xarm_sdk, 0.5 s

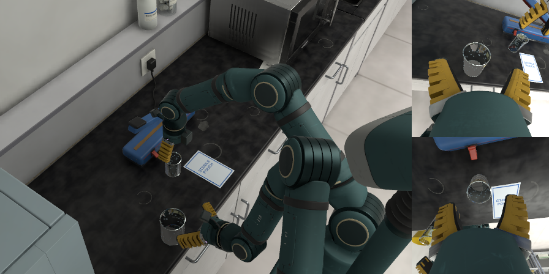R 628 -222 118, 0 0 -100, 0 -100 0, 71. L 424 -30 131, 88 -5 -47, -2 -100 8, 82. Camera 97 490 1197, 33 -57 -75, -83 -56 5
right.set_servo_cartesian([628.1, -222.4, 117.9, -180.0, 0.1, 0.0])
right.set_gripper_position(694)
left.set_servo_cartesian([423.9, -30.3, 131.3, 170.5, -61.5, 7.2])
left.set_gripper_position(803)

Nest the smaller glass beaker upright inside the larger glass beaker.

right.set_servo_cartesian([628.1, -221.5, 98.5, -180.0, 0.0, 0.0])
right.set_gripper_position(683)
left.set_servo_cartesian([428.0, -31.2, 123.9, 180.0, -67.9, -0.1])
left.set_gripper_position(799)
